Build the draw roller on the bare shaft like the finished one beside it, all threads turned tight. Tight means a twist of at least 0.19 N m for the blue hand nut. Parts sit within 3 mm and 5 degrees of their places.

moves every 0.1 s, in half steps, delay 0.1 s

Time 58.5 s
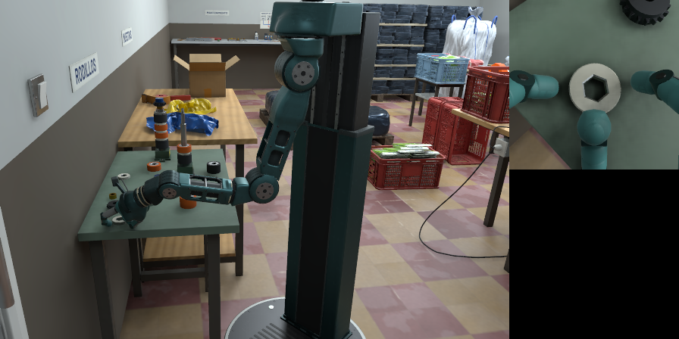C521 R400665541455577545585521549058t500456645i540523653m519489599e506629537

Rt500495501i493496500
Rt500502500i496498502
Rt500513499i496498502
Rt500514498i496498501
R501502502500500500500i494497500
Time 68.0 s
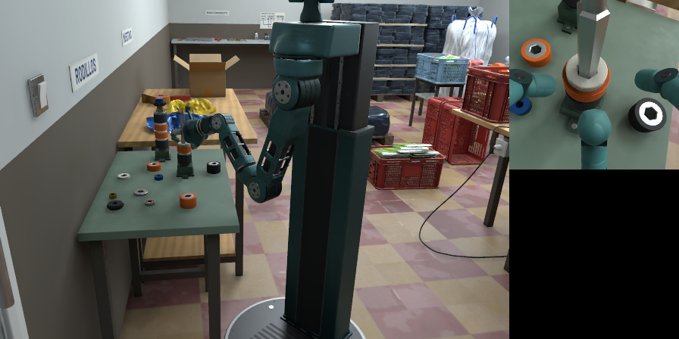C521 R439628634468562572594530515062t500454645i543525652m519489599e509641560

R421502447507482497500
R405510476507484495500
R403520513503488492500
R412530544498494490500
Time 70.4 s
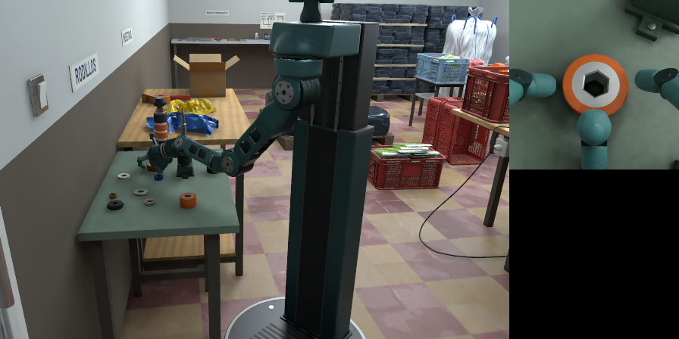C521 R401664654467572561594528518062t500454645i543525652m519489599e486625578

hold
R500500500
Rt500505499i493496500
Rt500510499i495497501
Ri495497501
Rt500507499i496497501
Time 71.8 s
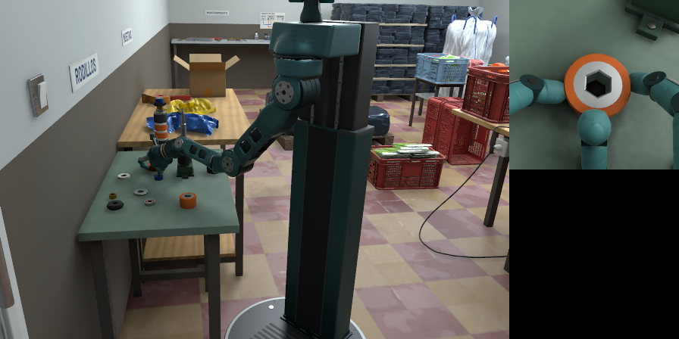C521 R401664654467572562594528518049t500465643i537521655m519489599e486625578

hold
hold
hold
R500486500
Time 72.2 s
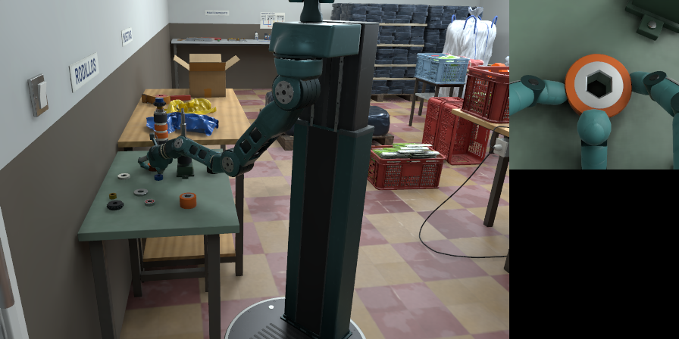C521 R401663654467572561594528518049t500466642i537521655m519489599e486625578

R500466500
R499444498
R499426494500498500500
R498412486499492498500
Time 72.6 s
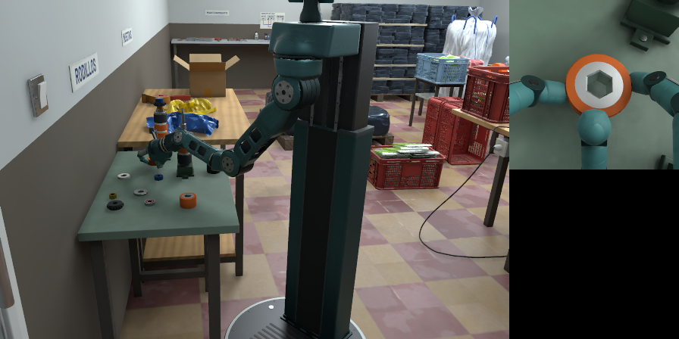C521 R401653653467572561594528518049t500466642i537522655m519489599e486625578

R499404477498486496500
R505400476498486496500
R508396479499488498500
R516398482498490501500
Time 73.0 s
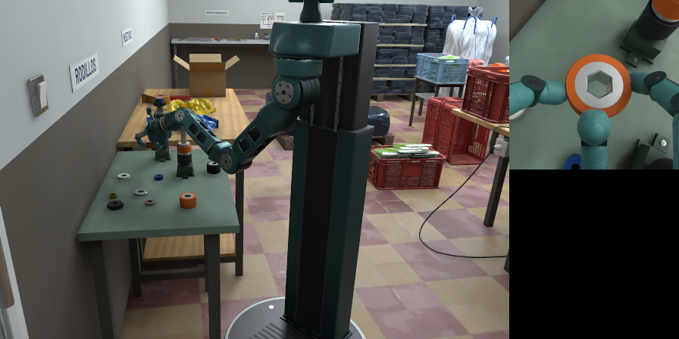C521 R402632648462573557593526527049t500466642i537522655m519489599e484622580

R525400483498492501500
R531400487501494502500
R533402490502494504500
R536402493503496507500
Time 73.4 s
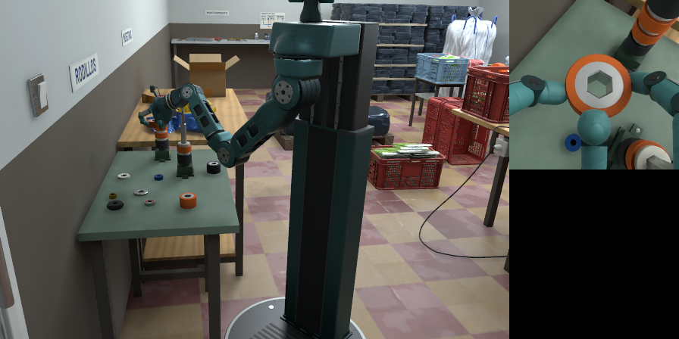C521 R408610645458572555590528532049t500466642i537522655m519489599e483618585

R541406495506500508500
R556416498505502507500
R568428497503502503500
R578458495499504498500
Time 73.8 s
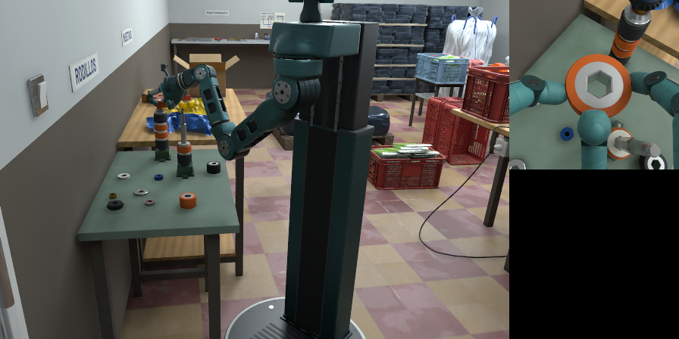C521 R419592644455568558589531533049t500466642i537522655m519489599e484614591

R577484493496506495500
R562502493495504493500
R543508495496504495500
R523508497
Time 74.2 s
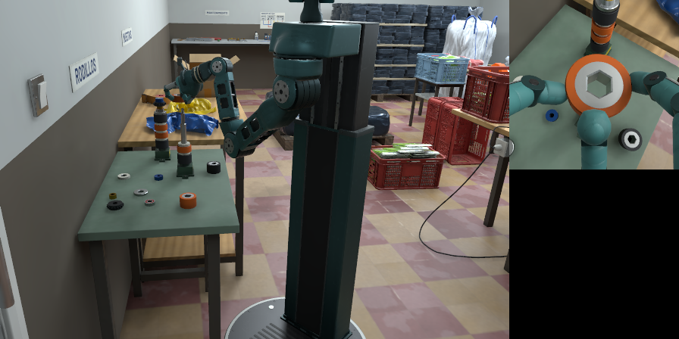C521 R433591643459571557591529529049t500466642i537522655m519489599e489615594

hold
R500502500499500498500
R500500500
hold
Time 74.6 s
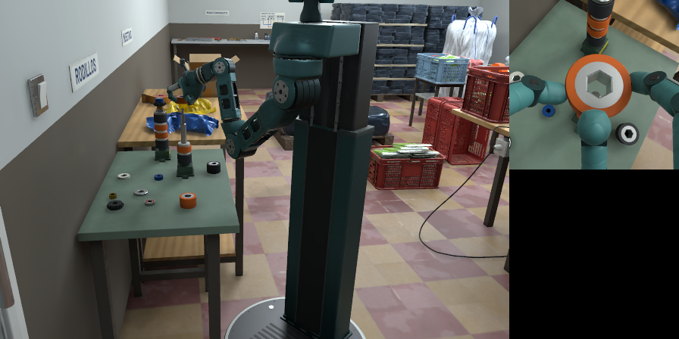C521 R434591643460572557591529529049t500466642i537522655m519489599e489616594

R500500500
R502510499502502499500
R502520499503504497500
R499528498503504497500
R500534500
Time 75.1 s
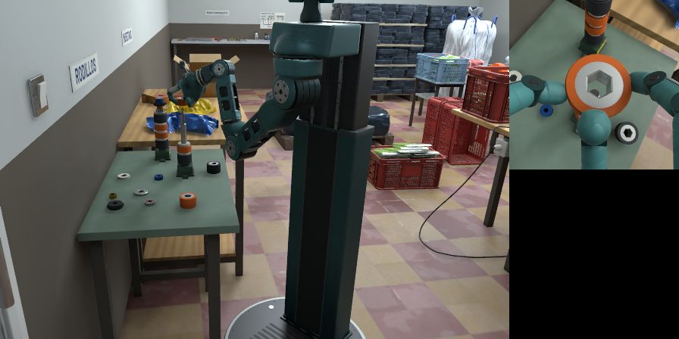C521 R434595643462571559593527527049t500466642i537522655m519489599e490618591

R500546500502502499500
R500556500
R499556498
R502548499502500499500
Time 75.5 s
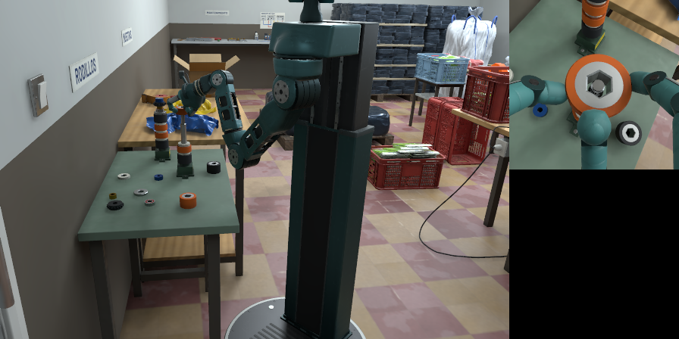C521 R434606643463571560593526526049t500466642i537522655m519489599e494625585

R502536499
R500526500
R500526500501500502500
R500534500504500505500
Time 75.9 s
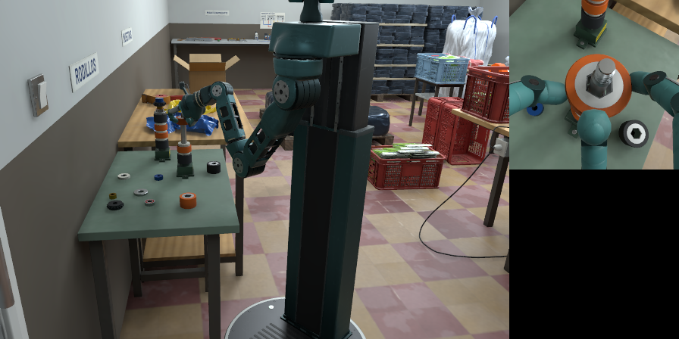C521 R434613643463571560593526526049t500466642i537522655m519489599e497629581

R500546500508500508500
R500556500509500511500
R500558500508500509500t500501501
R502552499t500502500
